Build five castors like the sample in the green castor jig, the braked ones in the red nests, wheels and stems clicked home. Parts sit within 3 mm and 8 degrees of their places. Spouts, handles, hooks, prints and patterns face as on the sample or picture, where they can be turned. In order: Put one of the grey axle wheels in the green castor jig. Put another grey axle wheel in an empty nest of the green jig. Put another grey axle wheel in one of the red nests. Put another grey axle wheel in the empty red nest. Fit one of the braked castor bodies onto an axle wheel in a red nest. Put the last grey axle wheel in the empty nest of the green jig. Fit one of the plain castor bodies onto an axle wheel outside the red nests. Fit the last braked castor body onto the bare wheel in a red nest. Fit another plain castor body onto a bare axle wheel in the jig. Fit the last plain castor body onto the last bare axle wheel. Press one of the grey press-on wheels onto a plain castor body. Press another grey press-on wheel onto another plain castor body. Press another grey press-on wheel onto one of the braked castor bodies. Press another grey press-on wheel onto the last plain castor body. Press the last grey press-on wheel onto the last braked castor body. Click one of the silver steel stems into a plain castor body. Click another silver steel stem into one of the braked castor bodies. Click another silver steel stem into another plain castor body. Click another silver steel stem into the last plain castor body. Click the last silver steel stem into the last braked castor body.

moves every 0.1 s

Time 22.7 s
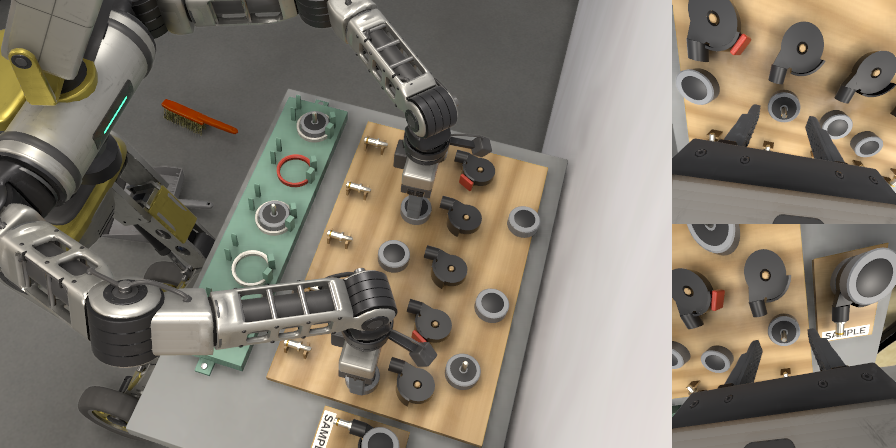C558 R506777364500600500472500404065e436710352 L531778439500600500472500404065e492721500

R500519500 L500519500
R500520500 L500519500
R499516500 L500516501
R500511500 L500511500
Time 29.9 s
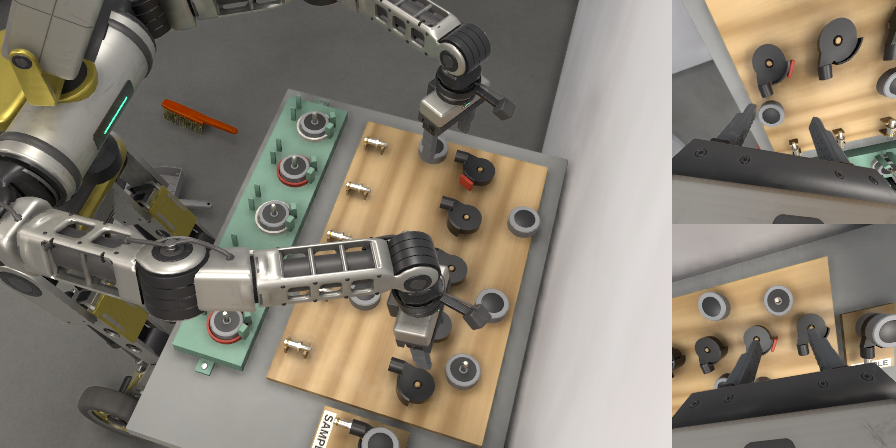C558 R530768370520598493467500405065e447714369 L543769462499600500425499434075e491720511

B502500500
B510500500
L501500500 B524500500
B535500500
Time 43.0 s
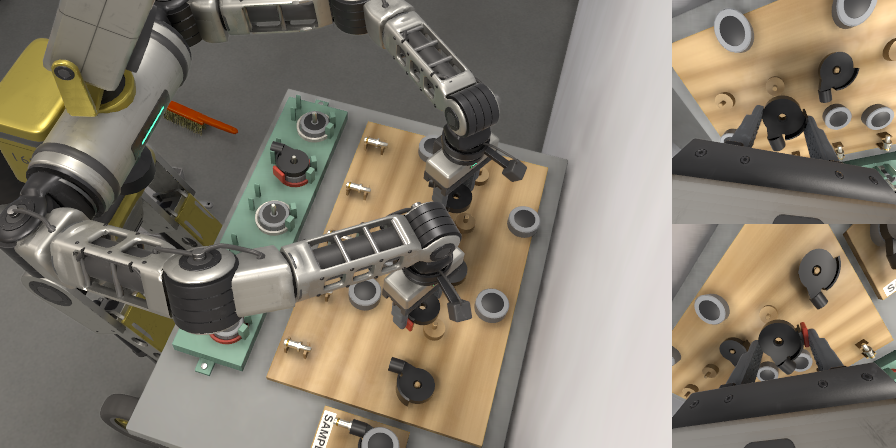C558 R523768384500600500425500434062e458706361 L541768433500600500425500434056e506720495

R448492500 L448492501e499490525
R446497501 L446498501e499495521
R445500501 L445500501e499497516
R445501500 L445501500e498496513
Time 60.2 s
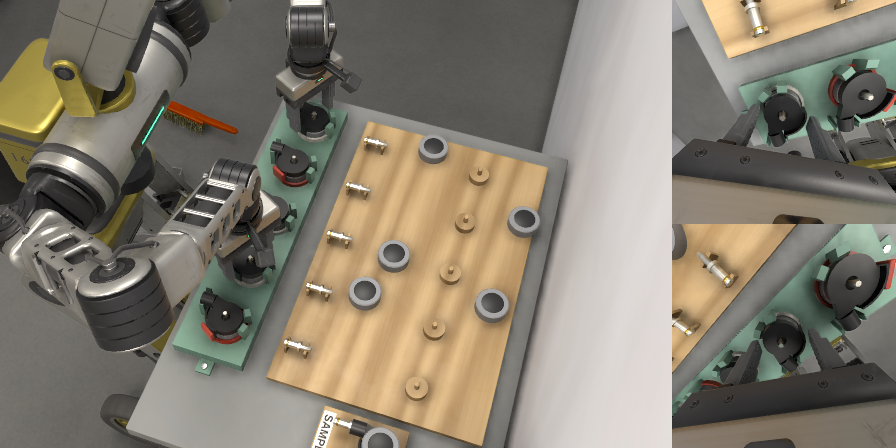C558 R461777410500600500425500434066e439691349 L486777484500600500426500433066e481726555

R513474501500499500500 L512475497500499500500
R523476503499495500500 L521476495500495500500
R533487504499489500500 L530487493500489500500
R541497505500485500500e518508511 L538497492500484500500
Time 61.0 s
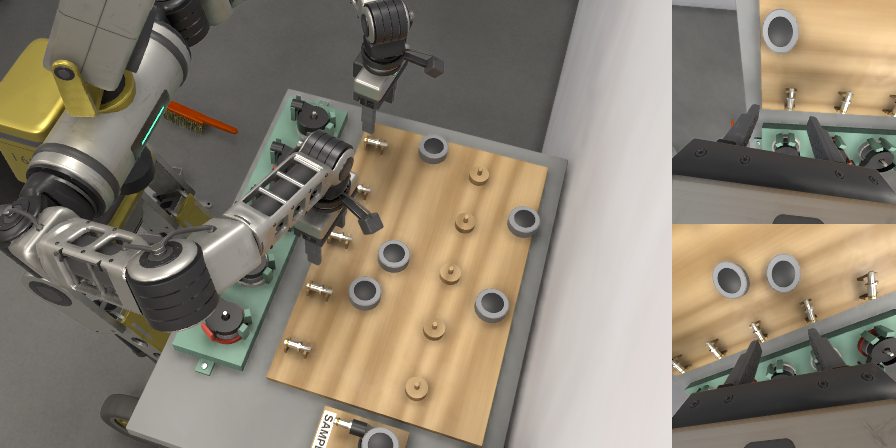C558 R495769413499600500454500411066e451696357 L518769476499600500455500411066e491722544

R549501506500482499500 L545501490500482499500
R544501505500483499500 L539501492500483499500
R535502504500484499500 L532502493500485499500
R527505504500487499500 L527506494500489499500
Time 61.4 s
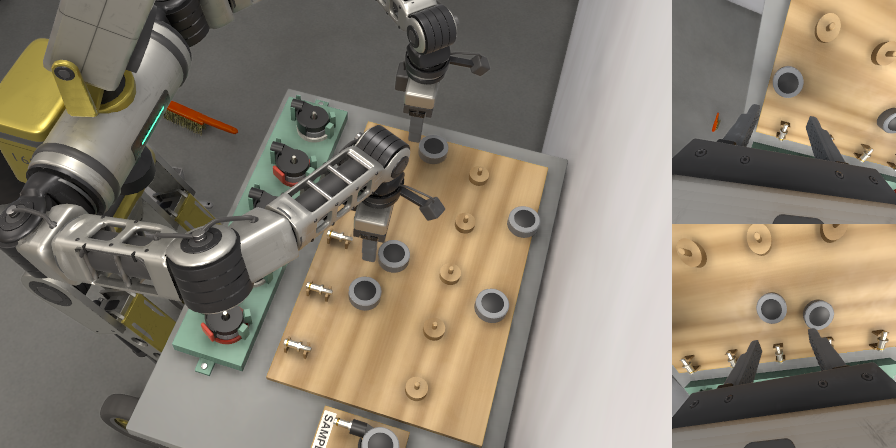C558 R513769416500600500477500403066e459704366 L534770473500600501478500402066e497721535

R525512503 L523513495
R522517502 L519517496
R513517501 L511516498
R504512501 L504511499
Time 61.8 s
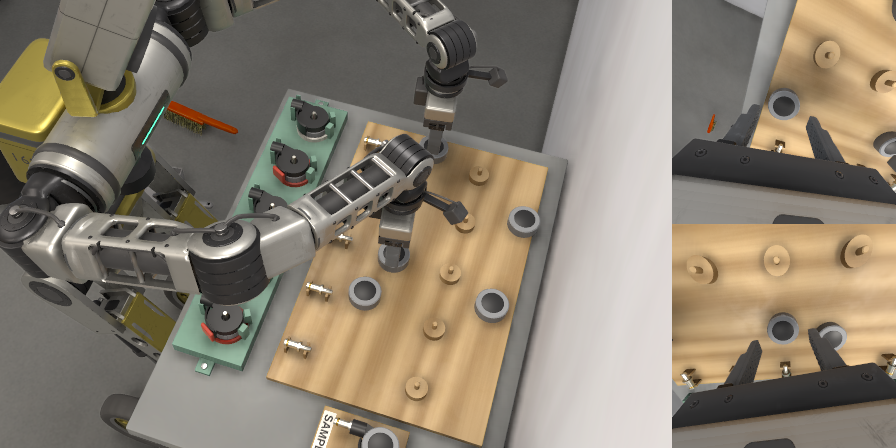C558 R520776416500600500480500402066e464710372 L540776471500600501480500402066e500723531

L500505500
R500501500
L500500500
hold
L500500500500499500500
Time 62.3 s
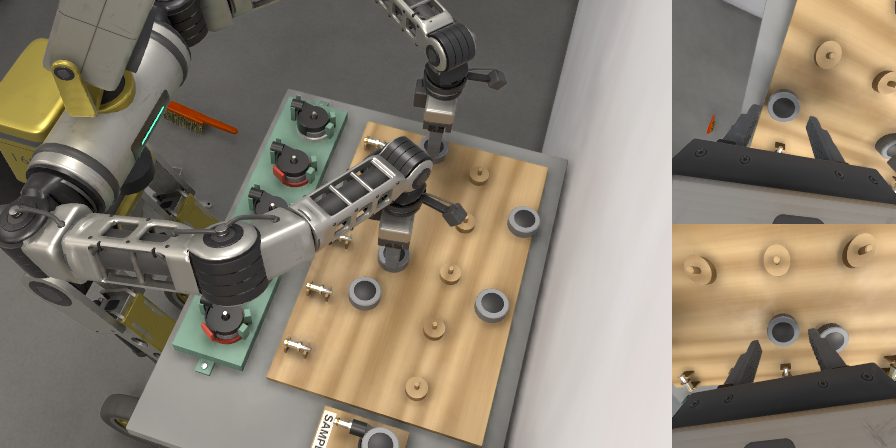C558 R520777416500600500480500402066e464711372 L540777471500600500480500402066e500724531

hold
hold
R500507500 L500506500
R500514501500499500500e502504502 L501513500
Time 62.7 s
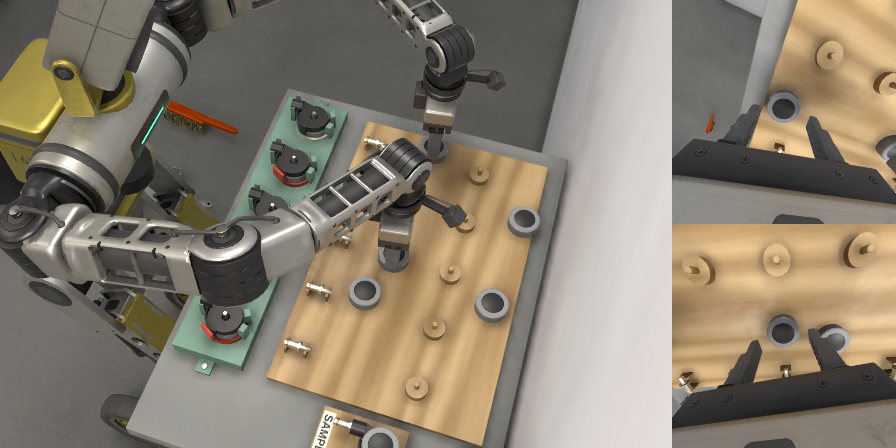C558 R520779416500600500480500402066e464711372 L540779471500600500481500402066e500725531

R500519501e503506503 L501519500499500500500
R500519500 L500520500
R500516500 L500516501
R500511500 L500510500
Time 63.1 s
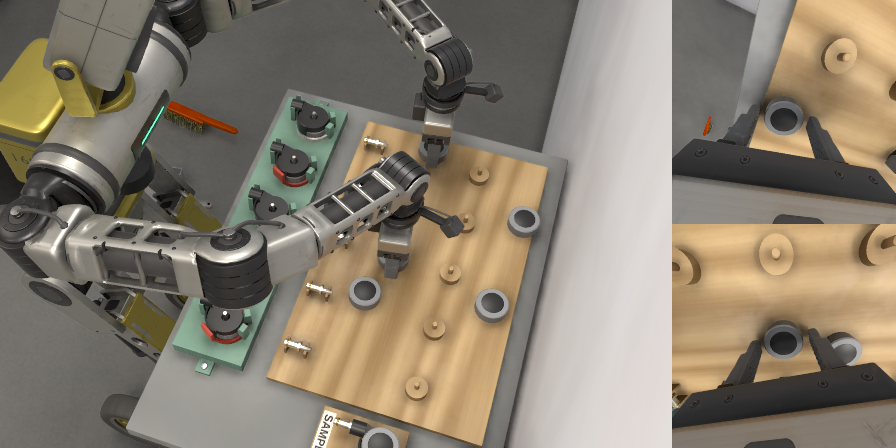C558 R520786416500600500481500402066e465714372 L541786471500600500481500402066e500728531

R500505500 L500505500
hold
hold
R500500500500500500473 L500500500500500500472
hold
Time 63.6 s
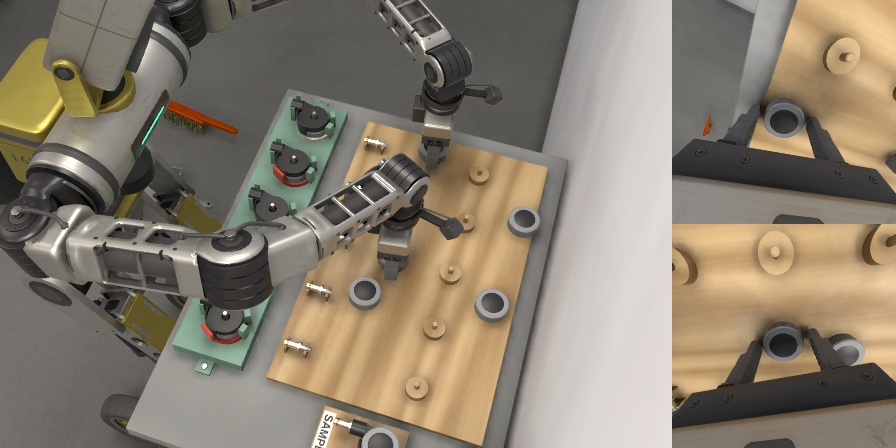C558 R520787416500600500481500402055e465715372 L541787471500600500481500402055e500728531

hold
hold
R500498500 L500498500
R500491500 L500491500
R500482501 L499481500
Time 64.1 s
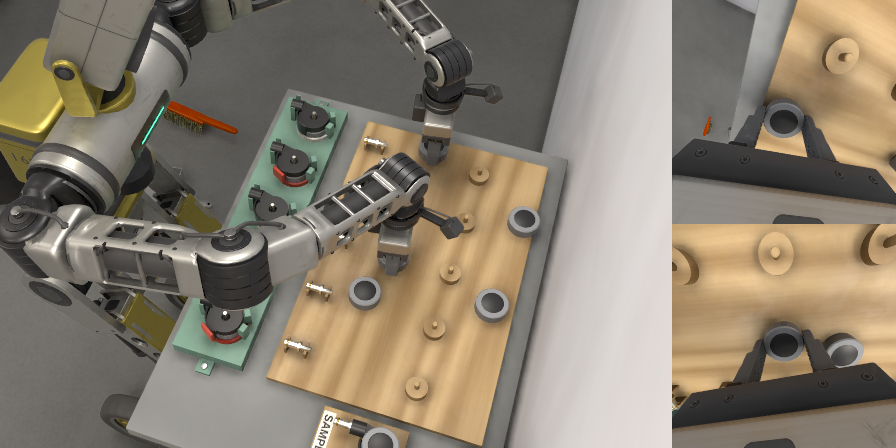C558 R520785416500600500481500402051e465714372 L541785471500600500481500402051e500728531

R497470501 L496469501e498485502
R492462503 L491461502e497481503
R478465507500498501500 L476464505500498500500
R464474512500496501500 L462475508500496500500
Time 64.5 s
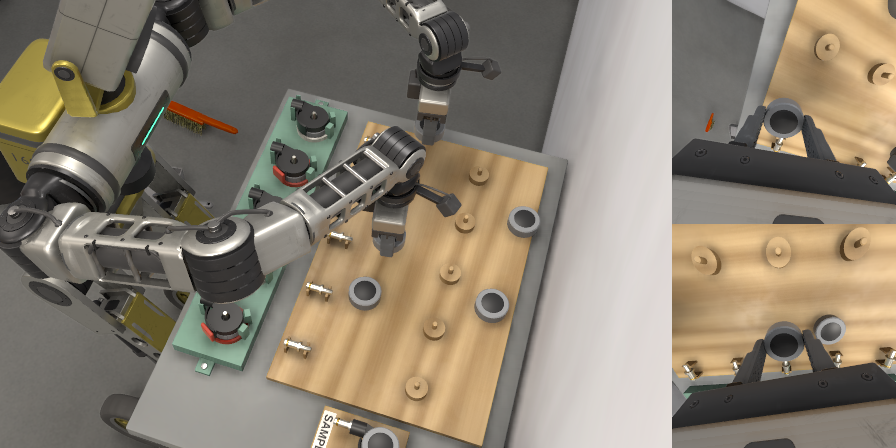C558 R516771418500600500482500402051e462706371 L535771472500600499482500402051e498721534

R456486516500496500500 L453488510500495500500
R453495517500495500500e488482490 L449496511500495501500
R452500517500495501500e490484494 L448500511500495501500
R451501517500495501500 L448501511500495501500
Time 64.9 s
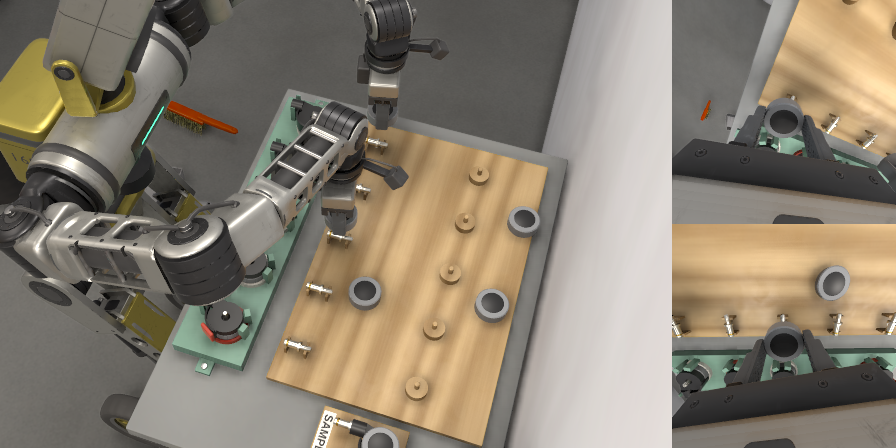C558 R496767425500600500489500401051e457698366 L514768477501600499489500401051e490721545

R452501516500494501500 L449501511500494501500
R455501516500493500500 L452501510500493501500
R462502514500495500500 L458503509
R470504511e498493506 L466504507500498501500
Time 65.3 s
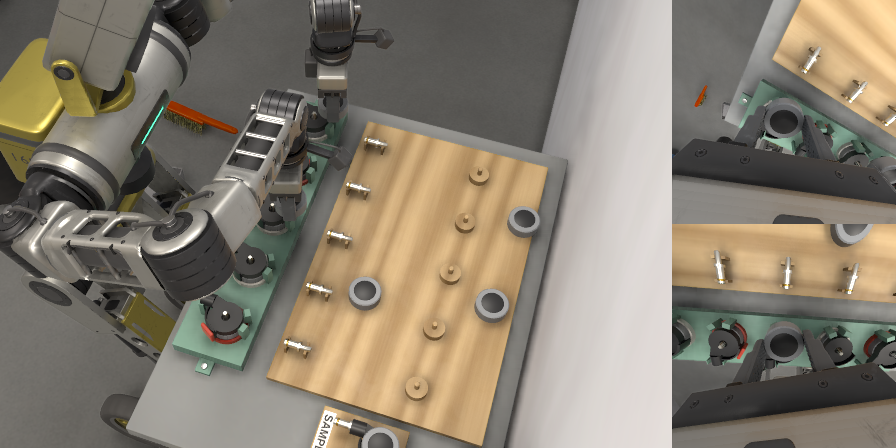C558 R476768432501600499498499400051e455694366 L494768482501600500497500400051e484722553

R480506507e499495504 L478506504
R489507504e501499504 L488507502
R496505501 L495505501
hold
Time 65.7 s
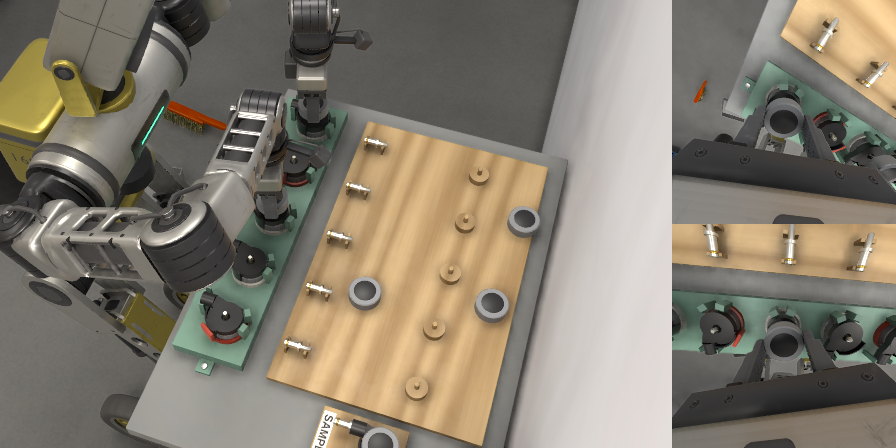C558 R471771434500600499498499400051e454693368 L487770483500600500498500400051e481723555

hold
hold
hold
R500503500 L501504500
R500507500 L501508500
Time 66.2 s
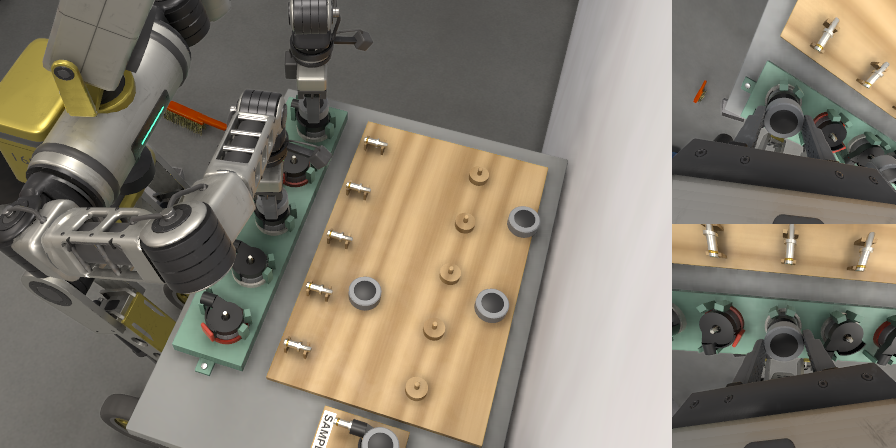C558 R471771434500600500498500400051e455693368 L487771483500600499498499400051e481724555

R500509501 L501510500501500500500
R501510500 L500510500
R500509500 L500509500
R500508500 L500508500
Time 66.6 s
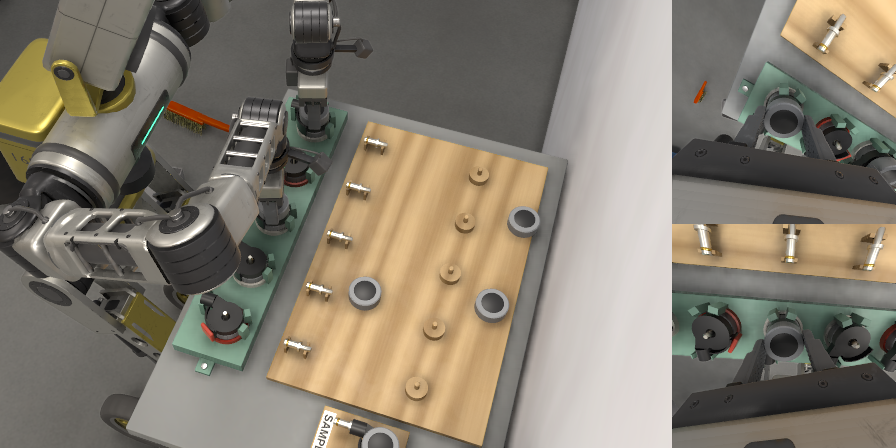C558 R471775434500600500498500400051e456695368 L488775483500600500498500400051e482725555

R500506500 L500506500
R500507500 L500507500
R500509500 L500509500
R500510500 L500511501e499499500
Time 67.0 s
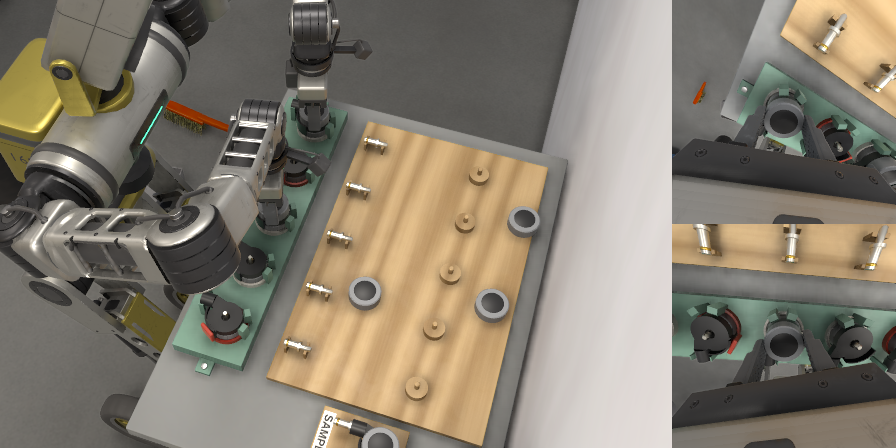C558 R471775434501600500498500400051e456695369 L488776483501600500498500400051e482725555

R500511500 Le500500499
R500510500
hold
hold
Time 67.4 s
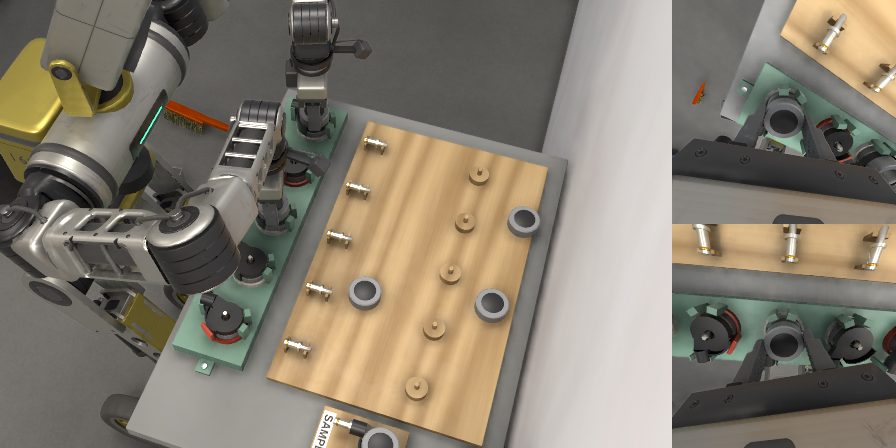C558 R471776434501600500498500400051e456696368 L488776483501600500498500400051e481725555

R500505500 L500505500
R500501500 L500501500
R500500500 L500500500
R500500500500500501513 L500500500500500500514
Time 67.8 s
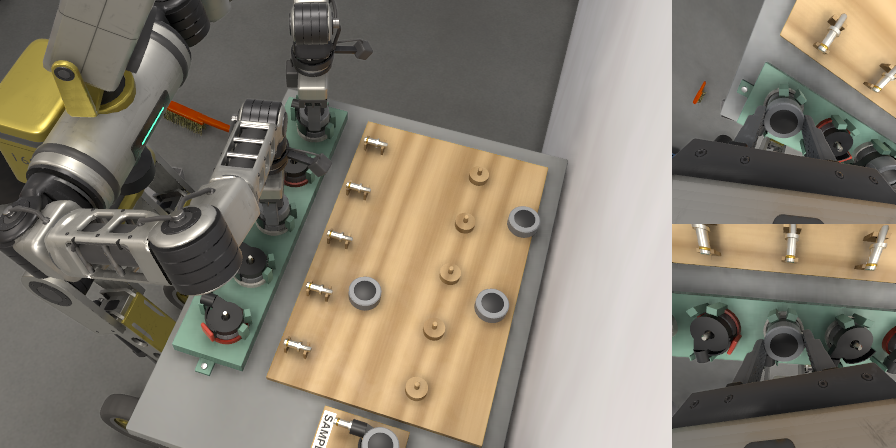C558 R471776434500600500498500400051e456696368 L488776483500600500498500400051e482725555

hold
hold
hold
R500498500 L500499500
R500492500 L500492500
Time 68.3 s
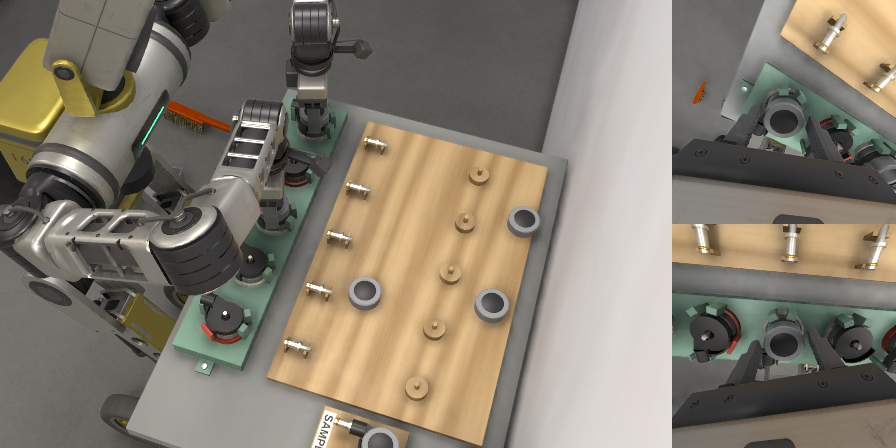C558 R471775434500600500498500400064e456696368 L488776483500600500498500400065e481725555

R502484499 L502483499
R509478496500500499500e492490495 L510478495500501499500
R519478491500501498500 L520478489500502498500
R532487486499503496500 L532487482500503496500
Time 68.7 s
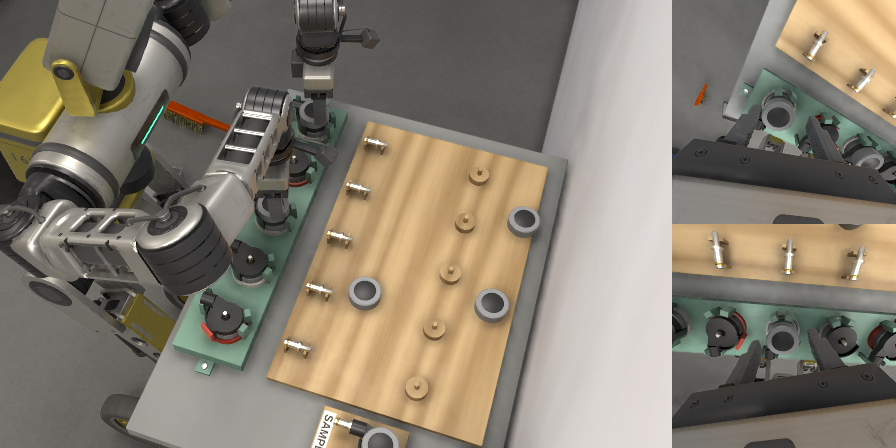C558 R475767433501600500497500400064e453693366 L492767481502600500497500400065e484721552

R542497481499505494500 L543497476499504494500
R546502478499505493500 L547502474499505494500e520495476
R547502478499505493500 L547503473499505493500e519495474
R548502478499505493500 L548502473499505493500e517496476
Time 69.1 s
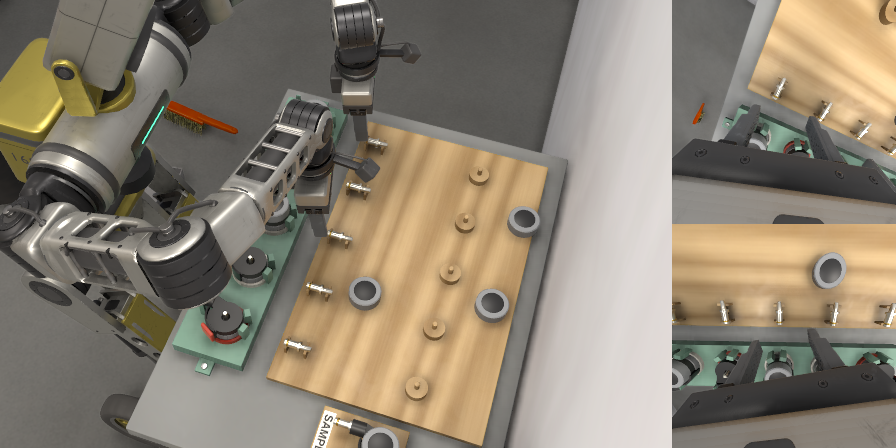C558 R494766424510599498490499401064e454695363 L511766470511599498490499401065e493719541

R548502478499505493500 L548502474498505493500
R547502479498505494500e505506504 L548502474498505493500
R547501479498505493500e506507506 L548502473499505493500
R548501479499504493500e508509506 L548502473499505493500
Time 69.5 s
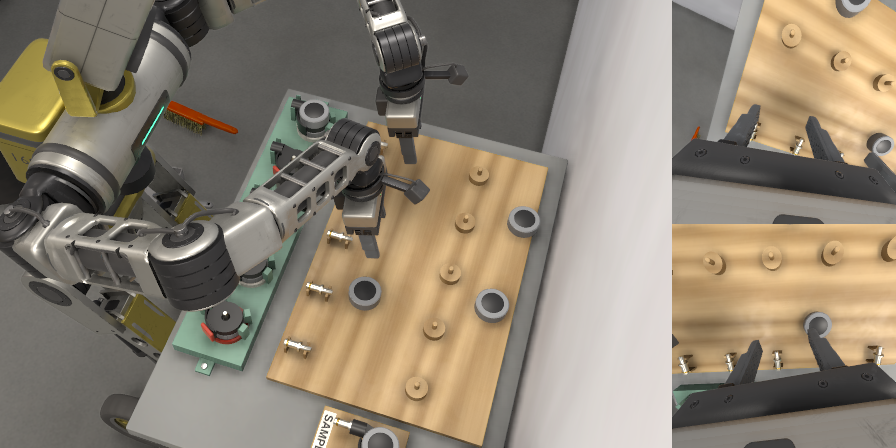C558 R515767414520598494482498402064e456699365 L532767458519598495483499402065e500719529

R548502478499504493500 L548502473499505493500
R547501479499505493500 L548502474498505493500
R547502479499505493500 L548502474498504493500
R547501479499505493500 L548501474499504492500
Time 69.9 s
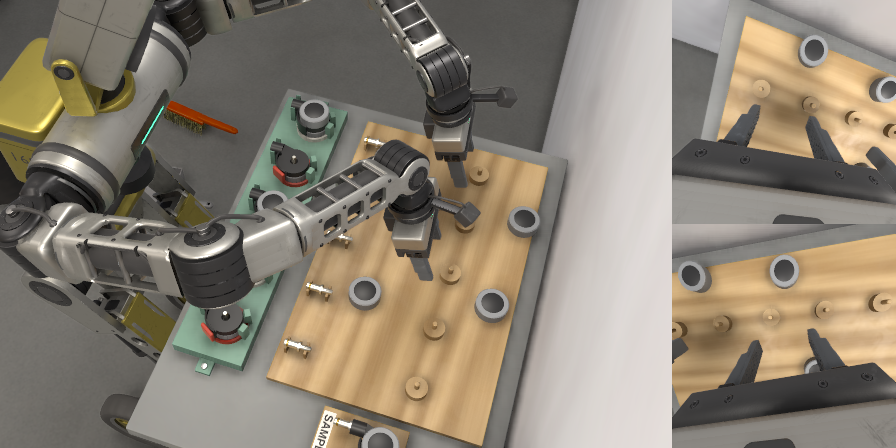C558 R535768404528596491475499403064e461705368 L552768446528596492476499403065e504720515

R546501479499505493500 L547502473499505492500
R541503482498505493500 L542503476498506492500e505504466
R534506485498504493500 L537505480498505492500e503503470
R527511489499503495500 L530510484499503495500
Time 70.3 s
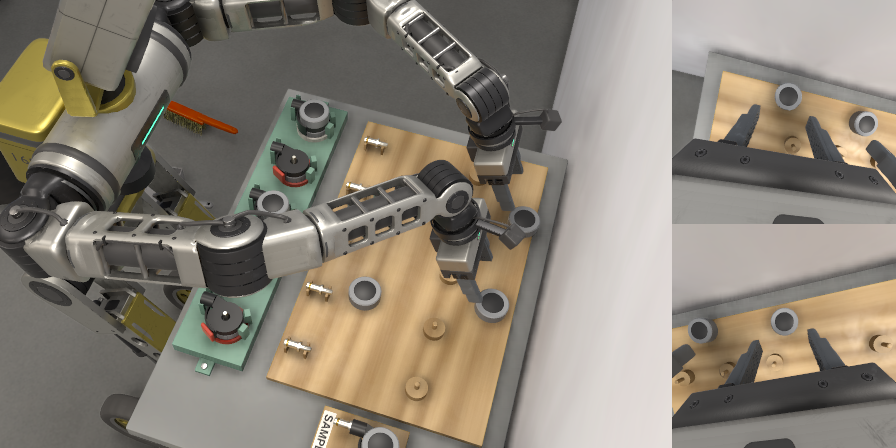C558 R553769396536592487468499405064e466713376 L570769436537592487468500405065e506722500

R521516491 L522516488
R513516496500500499500 L513517493
R505512499 L506514497
R501506500 L502507499
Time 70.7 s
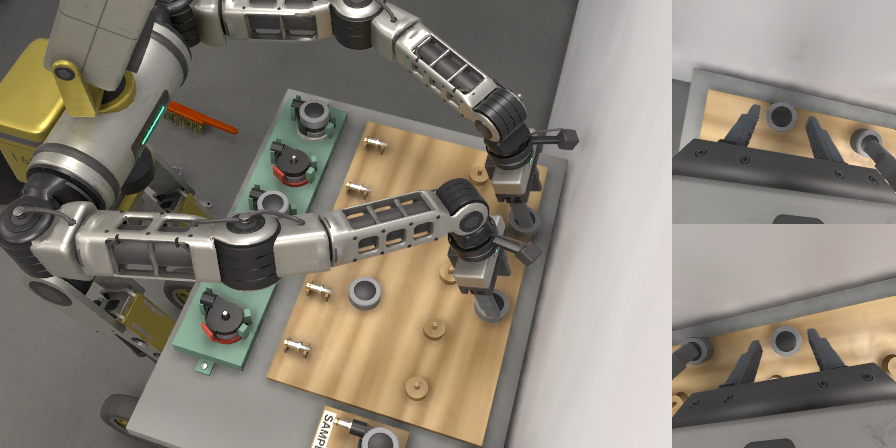C558 R559775393538591486467500406064e468720382 L577775432538592487467500405065e506726492

hold
hold
hold
hold
R500506500 L500506500
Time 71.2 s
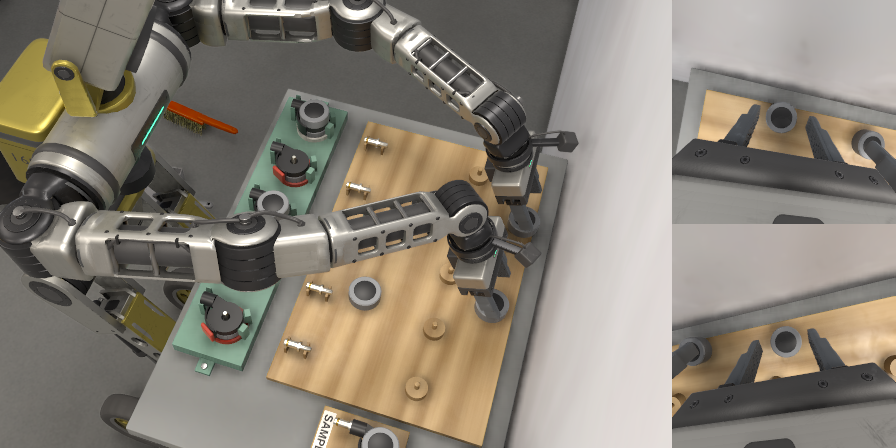C558 R559776393538591486467500406064e468720382 L577776432538591487467500405065e506726492

R500513501 L500513500
R500519501 L501519500
R500520501 L501520500
R500516500 L500516500
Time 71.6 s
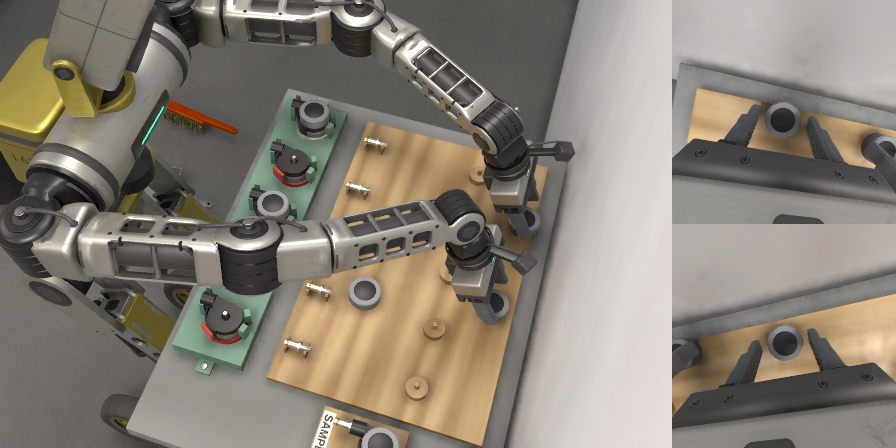C558 R559783393538591486467500406064e469724382 L577783432538591487467500405065e506730492

R500511500 L500511500
hold
L500501500
R500500500500500500474 L500500500500501499474
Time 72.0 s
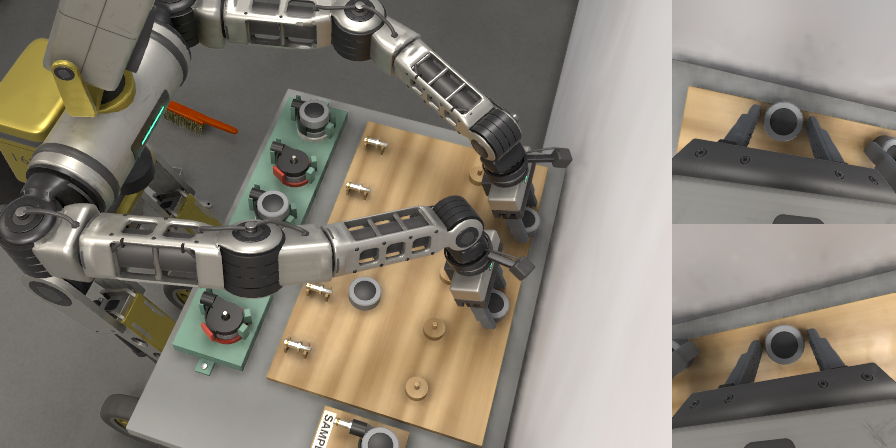C558 R559786393538591486467500406064e469725382 L577786432538591487467500405065e506732492

hold
L500500500500500500500
hold
R500499500 L500499500
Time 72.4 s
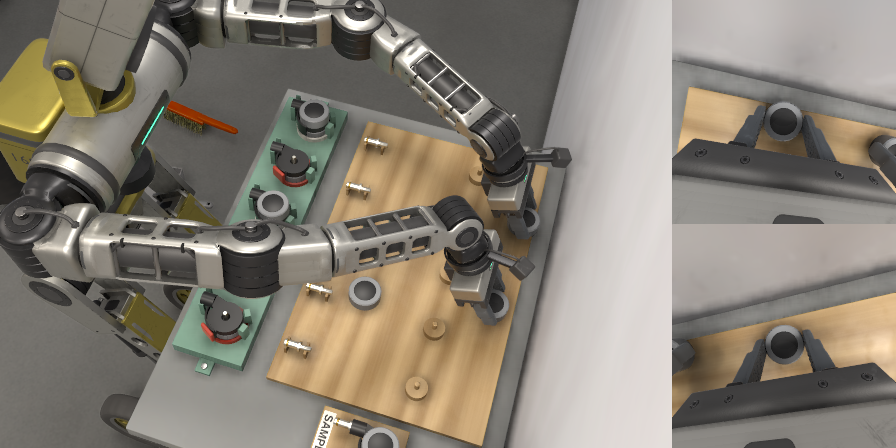C558 R559786393538591486467500406051e469725382 L577786432539591487467500406051e506732492

R500491500 L500491500
R499481500 L499480500
R495467500 L495466501
R490460501 L488459503e500476512
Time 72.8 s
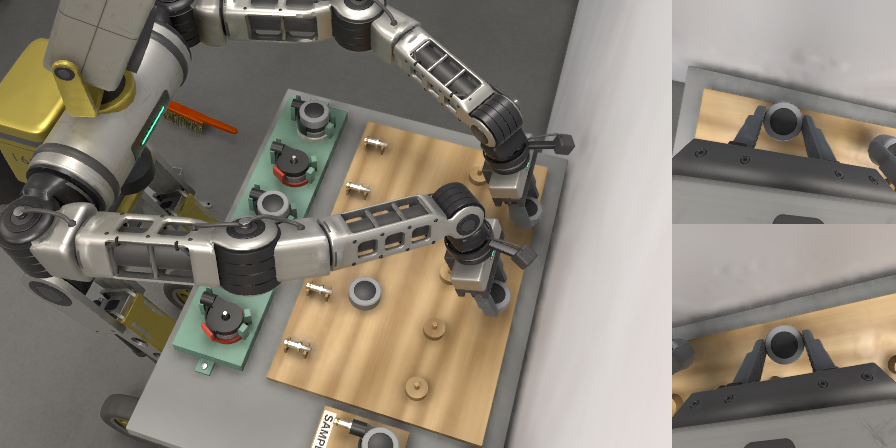C558 R558775393538591486467500406051e468720380 L576775432539591486467500406051e506728493

R479466502500498500500 L477466506500498500500
R468478505501495500500e482466467 L466480509500495500500
R459488505501495500500 L458490511500494501500
R451495506500495501500 L451495512500494501500
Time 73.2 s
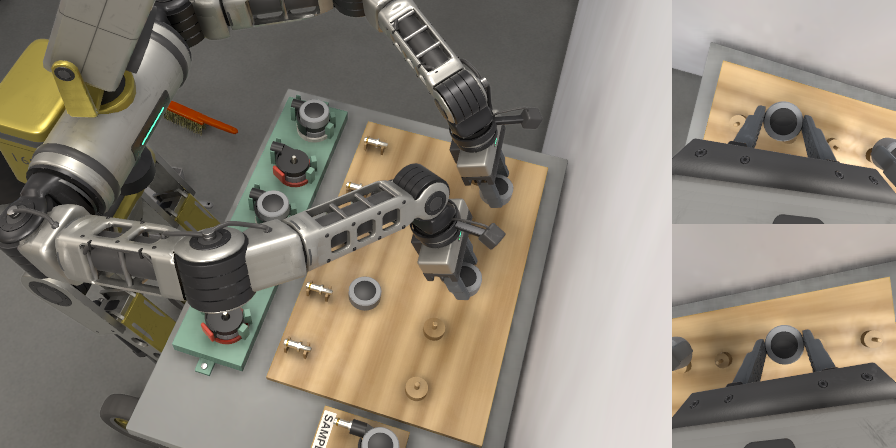C558 R543766395540591489473500404051e461706367 L560767437540591489473500404051e506720505

R447499507500494501500 L447499513500494501500e495492529
R446501507500494501500 L446501514500494501500e494492526
R446501507500494501500 L446501514500494501500
R446501508500494501500 L446501514500494501500
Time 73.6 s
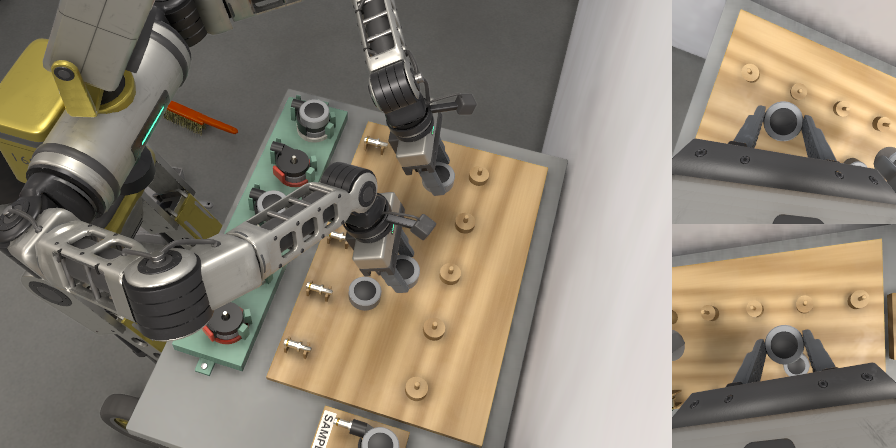C558 R519766399540591492482500402051e449697355 L537767443541591492482500402051e503718517

R447501508500494500500 L446501513500494500500
R447501507501494500500 L446501513500494500500e496495510
R447501507501494501500 L446501513500494501500e497494506
R448500507500494501500 L447501513501494501500e498493501
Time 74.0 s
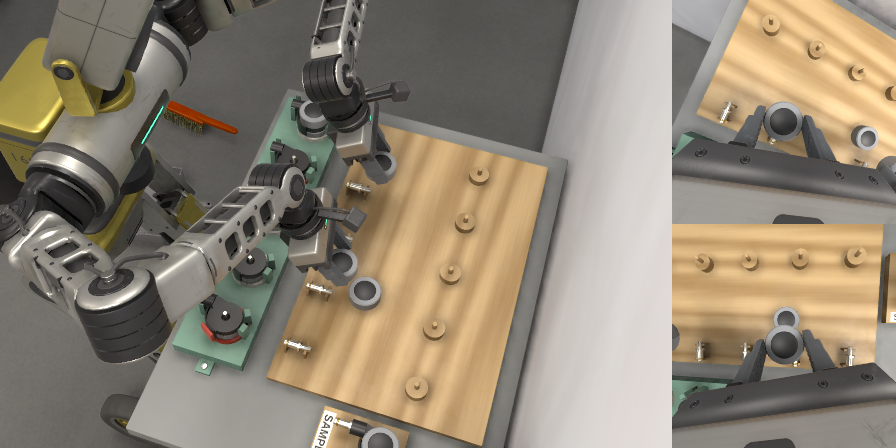C558 R496766402541591497491500400051e439693347 L514767449541591496490500400051e502716522

R452501507500495501500 L452500512501494501500e499492497
R460501506500495501500 L459500510500495501500
R470501504 L468500507500496501500
R480500503500498500500e492495498 L478501505
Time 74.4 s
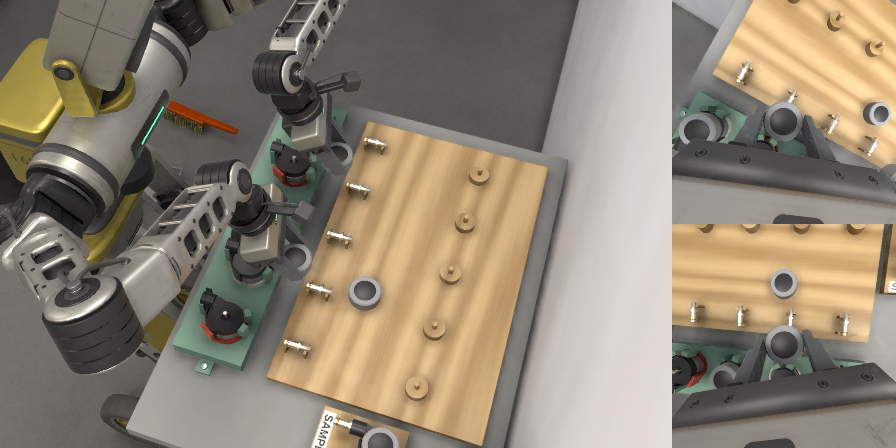C558 R480767404541591499497500400051e432691343 L497767453541591499497500400051e501713521

R489500502 L488501502500499500500
hold
R499501500
L500500500
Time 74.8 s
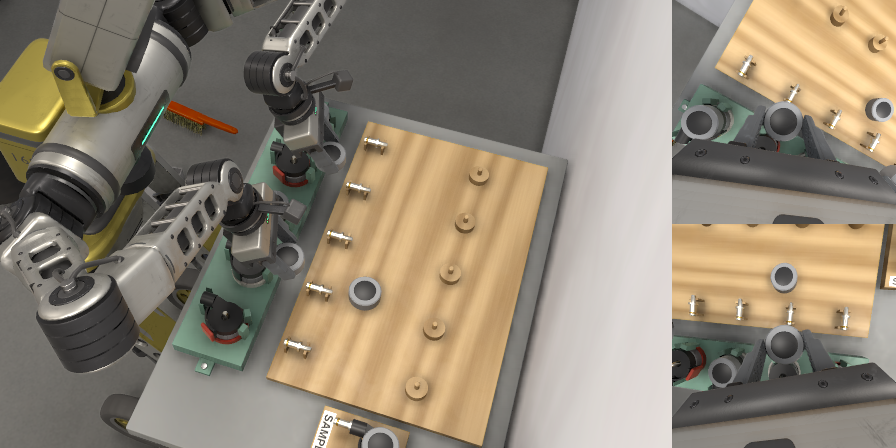C558 R478767405541591499498500400051e431690343 L496767454541591499498500400051e502713520

R500500500
B495500500
B483500500
B469500500
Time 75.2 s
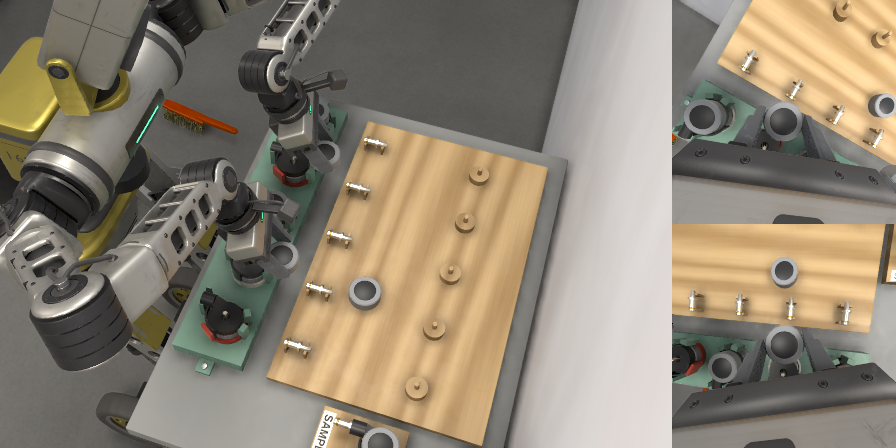C558 R475767406540591499498500400051e428690344 L492767455541591499498500400051e499713521

B462500500
B465500500
B479500500
hold
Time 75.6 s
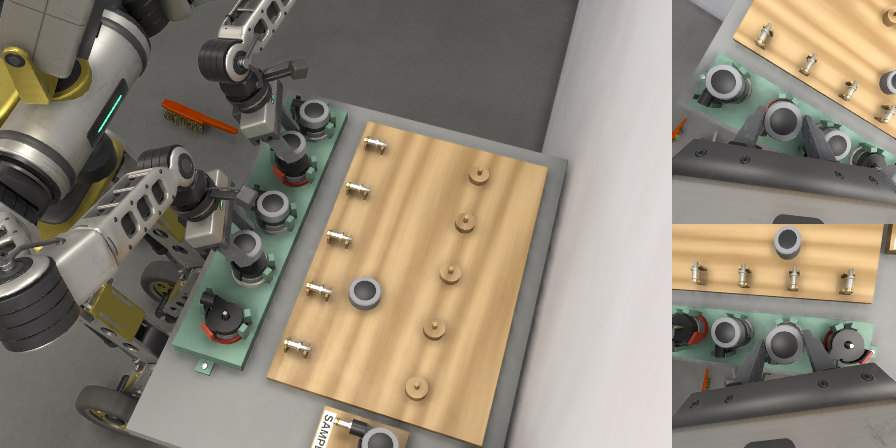C558 R462766410541591499498500400051e415690349 L479766459542591499498500400051e486713526

hold
hold
hold
hold
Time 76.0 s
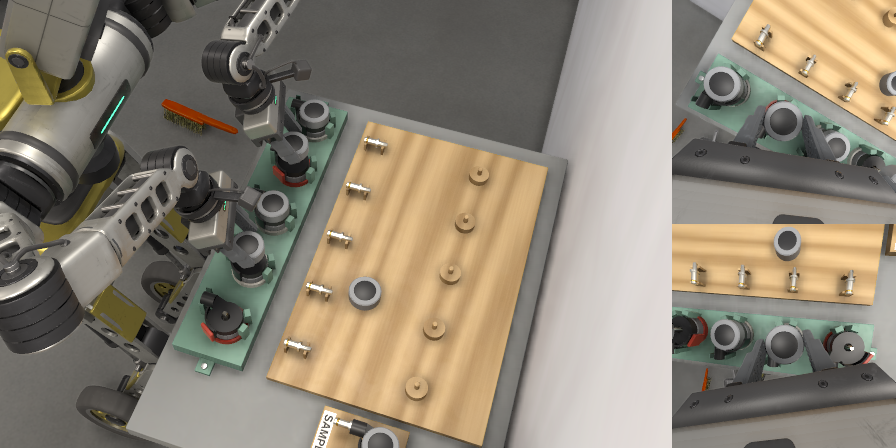C558 R463767410541591499498500400051e416690348 L480767459541591499498500400051e486713526

hold
R501509500 L501509500
R501517501 L501517500
R501517501 L501517500
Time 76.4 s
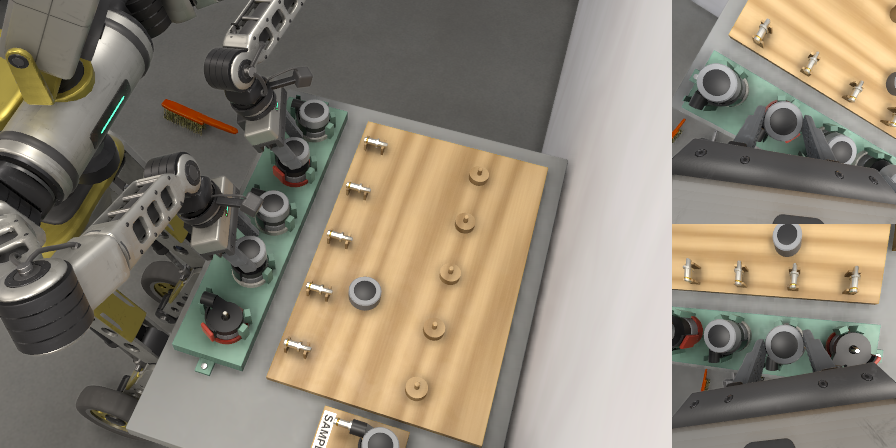C558 R463771410541591499498500400051e418691349 L480771459541591499498500400051e487715525

R500512500 L501513500
R499509499 L500509500
R500507500 L500507500
R500506500 L500506500
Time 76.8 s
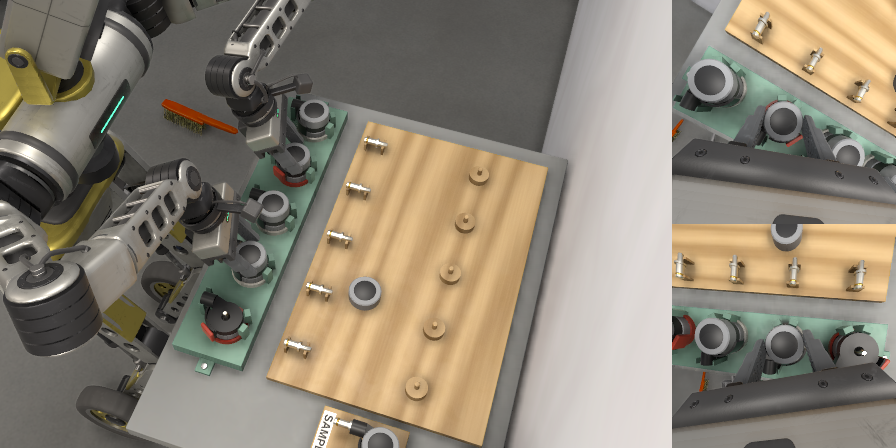C558 R463774410541591499498500400051e420693349 L480774459542591499498500400051e487717525

R500508500 L500508500500500501500
R500510500 L500510500
R500511500 L500511500
hold
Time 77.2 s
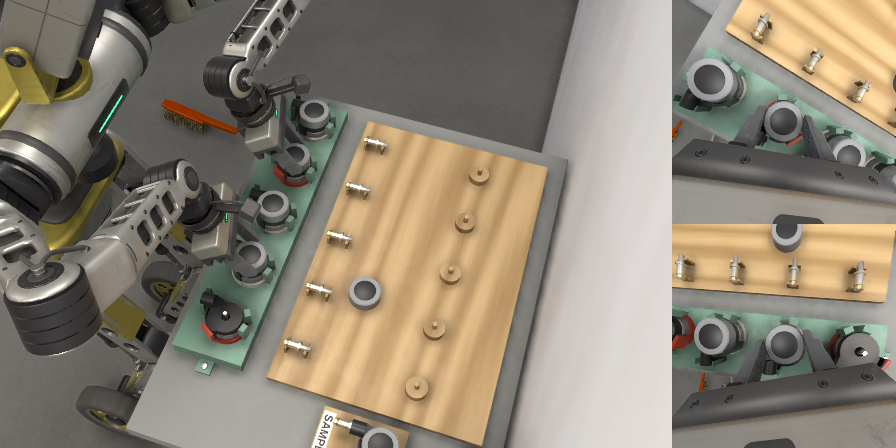C558 R463774410543590499498500400051e420693349 L480775459543590499498500400051e487718525

hold
R500506500 L500506500
R500501500 L500501500
R500500500 L500500500
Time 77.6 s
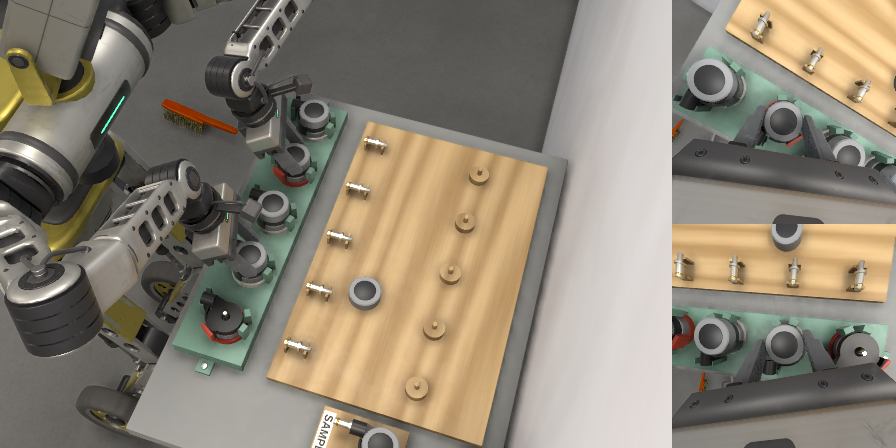C558 R463774410541591499498500400051e420693349 L480775459542591499498500400051e487718525

R500500500500500501513 L500500500500500501513
hold
hold
hold
R500499500 L500499500
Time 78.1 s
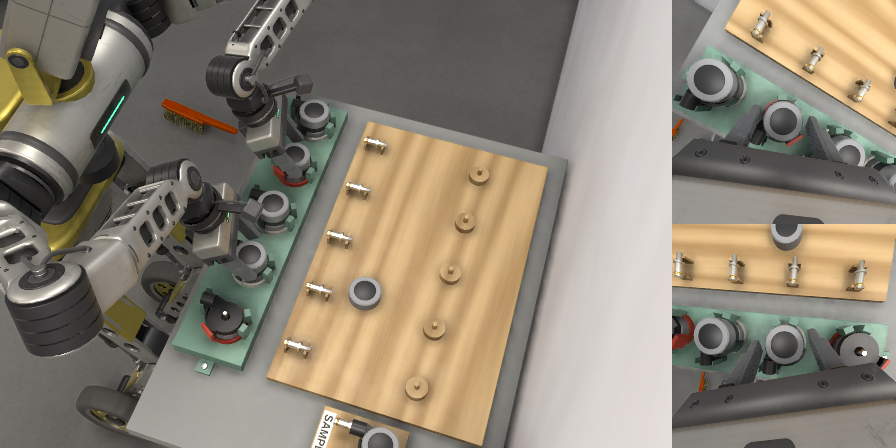C558 R463774410541591499498500400064e420693349 L480775459541591499498500400064e487718525

R500495500 L500492500
R501489500e494493500 L501483500500500501500
R502482500e490490500 L506479498500501503500
R505479499e489491499 L511480496501502505464
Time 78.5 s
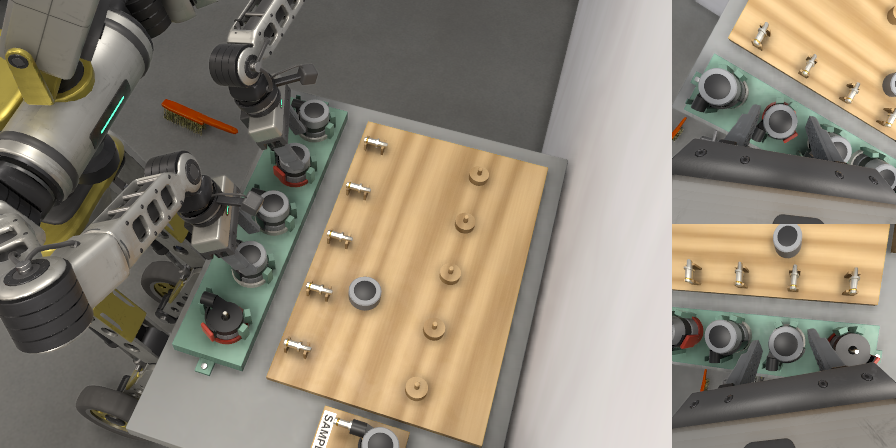C558 R464769410541591499498500400064e418691349 L482767458538592499497500400062e486715526

R512484497501501503500e495496499 L510489496502503510500
R519491495501502506500 L508497497503504514500
R527499494501503508500 L510502496503505517500
R532503493501504509500 L513504495503505517500
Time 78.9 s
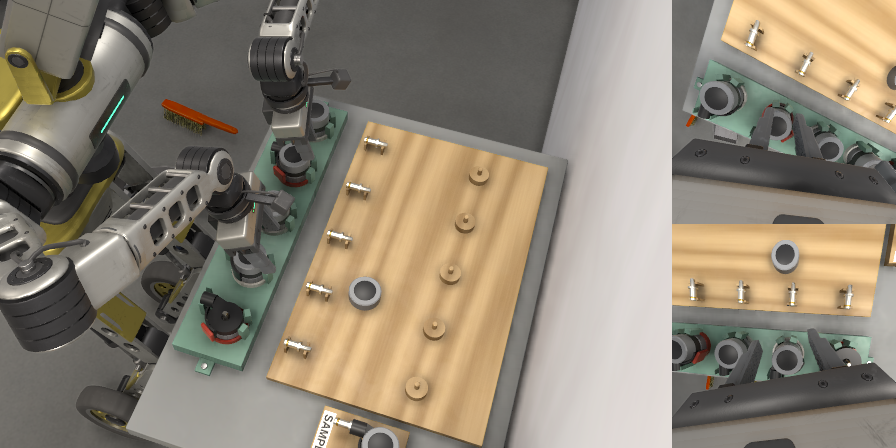C558 R473765408532595499494501400064e419691349 L486766457517598501490503401028e486715527

R534504492501504510500 L514504495503505517500
R534504492501504509500 L514503495502506516500
R534504492500504509500 L514502495502506516500
R534503492500504509500 L513502496503505517500
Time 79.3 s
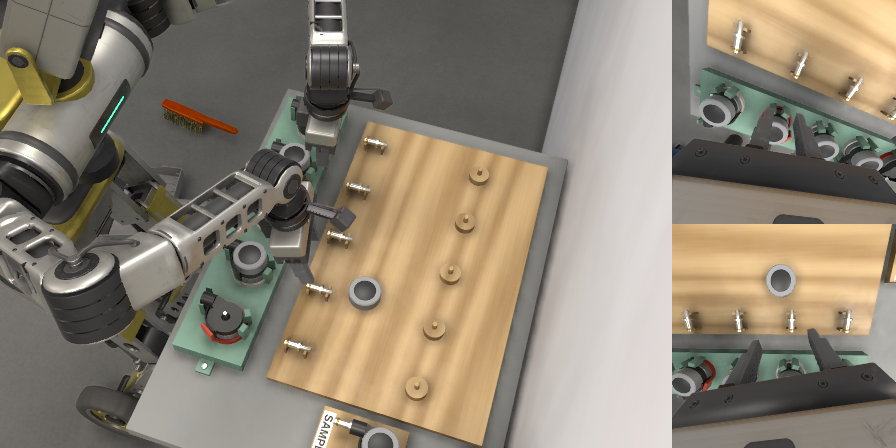C558 R488767404518598499488501401064e428696354 L492767454492600505481504402028e488719524

R532503493501504509500e521510517 L510502496503505517500e505503484
R528503493501504509500 L507501497503505516500
R523503494501504509500 L506500498503505516500
R519505495501504509500 L505501498503505516500e503504482
